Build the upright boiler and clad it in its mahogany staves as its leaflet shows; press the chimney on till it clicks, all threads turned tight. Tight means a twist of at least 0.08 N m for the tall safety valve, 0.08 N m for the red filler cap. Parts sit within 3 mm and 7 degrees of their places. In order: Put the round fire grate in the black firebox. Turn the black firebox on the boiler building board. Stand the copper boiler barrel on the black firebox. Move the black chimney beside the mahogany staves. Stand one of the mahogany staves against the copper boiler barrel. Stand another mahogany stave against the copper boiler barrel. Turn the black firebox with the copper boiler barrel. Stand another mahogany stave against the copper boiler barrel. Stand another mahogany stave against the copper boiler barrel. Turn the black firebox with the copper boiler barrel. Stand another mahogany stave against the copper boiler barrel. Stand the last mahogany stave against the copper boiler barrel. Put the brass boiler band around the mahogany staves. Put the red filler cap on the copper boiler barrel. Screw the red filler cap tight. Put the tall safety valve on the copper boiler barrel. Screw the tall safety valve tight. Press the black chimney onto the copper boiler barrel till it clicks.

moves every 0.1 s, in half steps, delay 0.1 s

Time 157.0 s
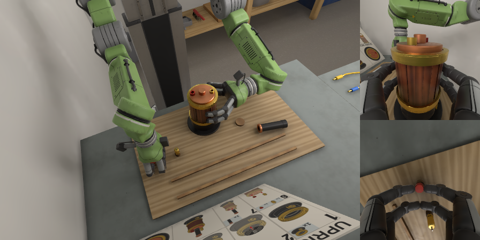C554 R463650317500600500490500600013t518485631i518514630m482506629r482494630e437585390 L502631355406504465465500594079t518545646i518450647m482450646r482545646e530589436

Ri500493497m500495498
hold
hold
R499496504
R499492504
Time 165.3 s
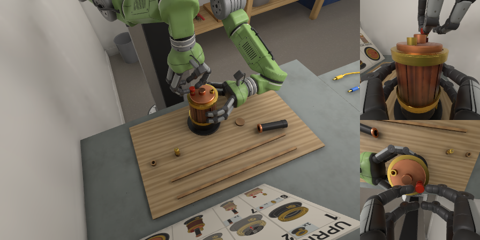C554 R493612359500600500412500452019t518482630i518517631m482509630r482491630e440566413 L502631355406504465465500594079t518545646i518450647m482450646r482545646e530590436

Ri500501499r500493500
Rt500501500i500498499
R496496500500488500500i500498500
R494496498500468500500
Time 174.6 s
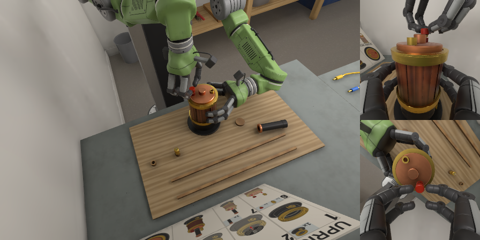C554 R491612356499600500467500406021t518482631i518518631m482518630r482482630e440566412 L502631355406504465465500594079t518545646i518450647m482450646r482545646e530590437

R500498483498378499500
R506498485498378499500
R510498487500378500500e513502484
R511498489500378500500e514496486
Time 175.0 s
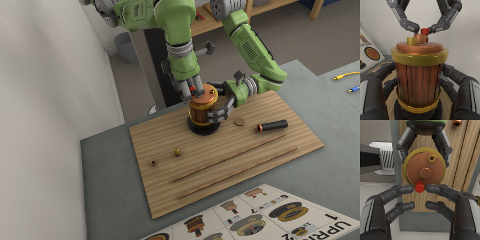C554 R491612352500600500552500414021t518482631i518518631m482518630r482482630e442570409 L502631355406504465465500594079t518545646i518450647m482450646r482545646e530590437

R514498493500378500500e513498488
R516500498500378500500e513500490
R517498500500378500500e515504491 Le501498498
R516498504498378499500e513506494 Le501496496
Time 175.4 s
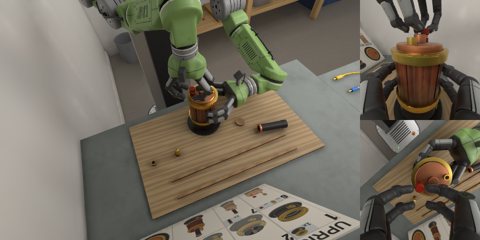C554 R494612350500600501599500484021t518482631i518518631m482518630r482482630e445569406 L502631355406504465465500594079t518545646i518450647m482450646r482545646e530590437

R516498509498378499500e510500497
R514500512500376500500e507496503
R512498513500378500500e506498502
R508498516500378500500e502502505
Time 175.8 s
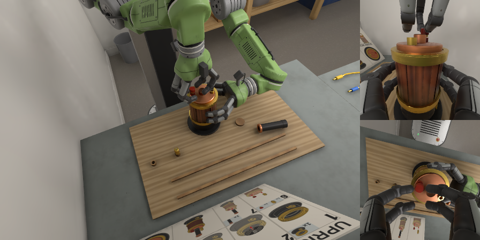C554 R498612352500600500568500573021t518482631i518518631m482518630r482482630e447569406 L502631355406504465465500594079t518545646i518450647m482450646r482545646e530590436

R505498519500378500500e498502510
R500500522500376500500e496500511
R496500520500376500500e494502510
R493498519500378500500e491502511
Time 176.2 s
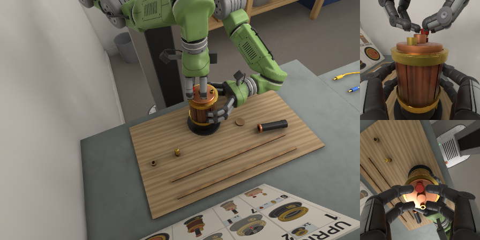C554 R499612355500600500488500599021t518482631i518518631m482518630r482482630e446570408 L502631355406504465465500594079t518545646i518450647m482450646r482545646e530589436

R489498517500378500500e489502511
R487498516500378500500e489506511
R484500513500380500500
R485500509500402500500
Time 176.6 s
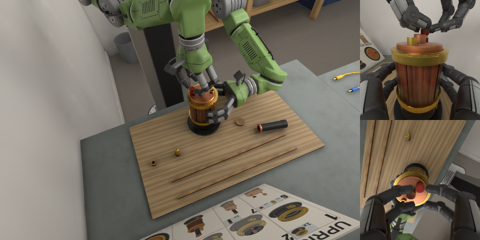C554 R497612358500600500416500555021t518482631i518518631m482518630r482482630e444571411 L502631355406504465465500594079t518545646i518450647m482450646r482545646e530589436

R487498506500428500500
R492498503500460500500
hold
hold
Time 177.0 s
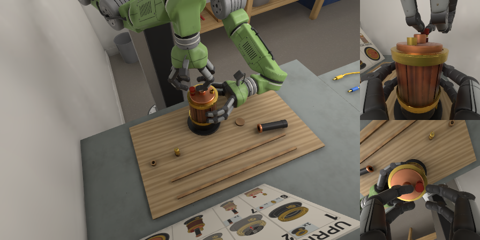C554 R495612359500600500401500513021t518482631i518518631m482518630r482482630e443573411 L502631355406504465465500594079t518545646i518450647m482450646r482545646e530589436

hold
Rt500505500i500495500m500495500r500504500
R499500504502502501500
Rt500505500i500495500m500495500r500504500
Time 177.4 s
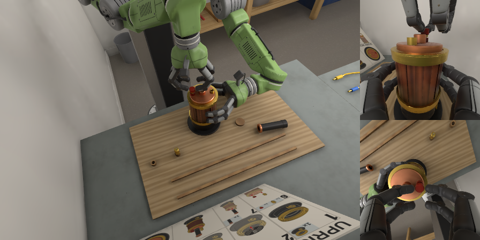C554 R495612359500600500401500514014t518485631i518515631m482515630r482485630e443573411 L502631355406504465465500594079t518545646i518450647m482450646r482545646e530589436

Rt500499500i500499500m500495500r500504500
Rm500495500r500504500
Ri500500499m500495500r500504500
Rt500499500m500495500r500505500
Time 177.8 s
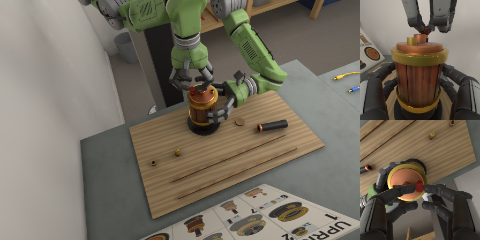C554 R495612359500600501401500514015t518484631i518515631m482509631r482489630e444573411 L502631355406504465465500594079t518545646i518450647m482450646r482545646e530589436

R499498502500504500500m500495500
R502498501500524500500r500505500
R507498499500550500500t500502500m500499500r500501500
R510500496500582500500t500504499i500496499m500497498r500503498
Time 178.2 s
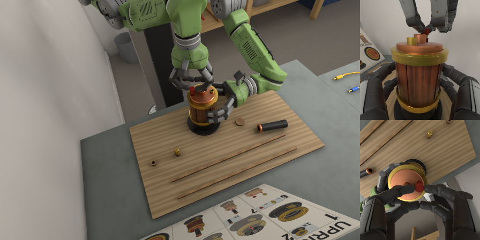C554 R496612359500600501403499525016t518483631i518515630m482506631r482492631e444572411 L502631355406504465465500594079t518545646i518450647m482450646r482545646e530589436

R514498493498606499500t500506497i500493497m500494495r500505496
R513498490498620499500m500494496
R509498489500622500500t500505498i500493497m500494497r500506497
R506498485500622500500
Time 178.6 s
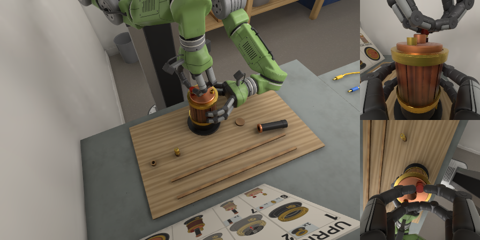C554 R499612357500600501456499590012t518486630i518514630m482505630r482493629e445567410 L502631355406504465465500594079t518545646i518450647m482450646r482545646e530589436

R502498484500622500500
R498498484498622499500e504486491
R493498484498622499500e501496492
R490498487500622500500e499500491
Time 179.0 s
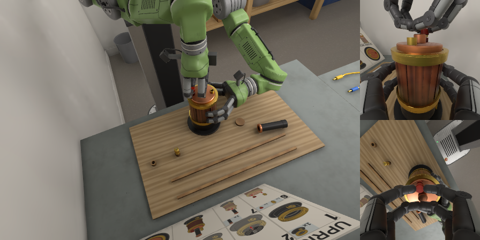C554 R499612353500600500540500591012t518486631i518514630m482505630r482493630e446563408 L502631355406504465465500594079t518545646i518450647m482450646r482545646e530590436

R487498488500622500500e499498493
R484500491500622500500e495500496
R483500495500622500500e494502500
R481498499500622500500e493506501
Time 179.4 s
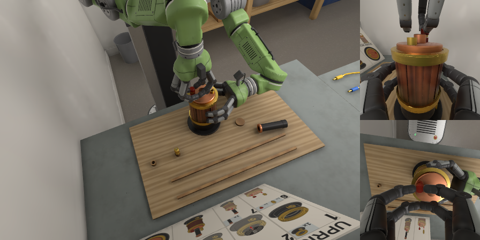C554 R496612351500600500592500539012t518486631i518514630m482505630r482493630e445563407 L502631355406504465465500594079t518545646i518450647m482450646r482545646e530589436

R480498501500624500500e492508503
R481500505500624500500e491508505
R481500510500622500500e491512507 Le501498498
R484500513500622500500e492512510
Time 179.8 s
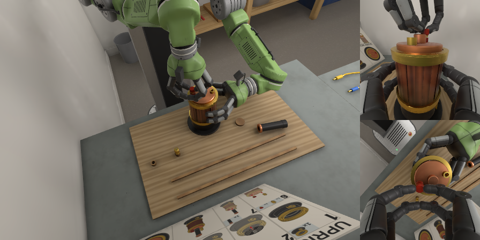C554 R493612351500600500589500454012t518486631i518514630m482505630r482493630e443564408 L502631355406504465465500594079t518545646i518450647m482450646r482545646e530590436

R487498516500622500500e492510510 Le501498498
R491498518500622500500e494510509 Le501498498
R494500519500622500500e494506510
R498500521500622500500e496502509
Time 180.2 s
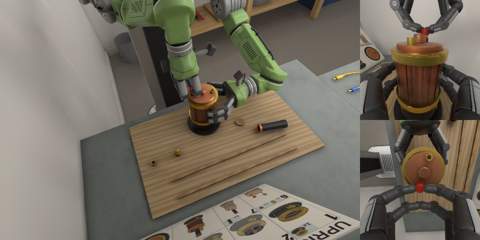C554 R490612354500600499512499401012t518486631i518514630m482505630r482493630e441567411 L502631355406504465465500594079t518545646i518450647m482450646r482545646e530589436

R501500520502624501500e500506506 Le501496496
R505500519502624501500e503506503
R508500518500618500500e503496503
R507498514500598500500e502488505 Le499504502
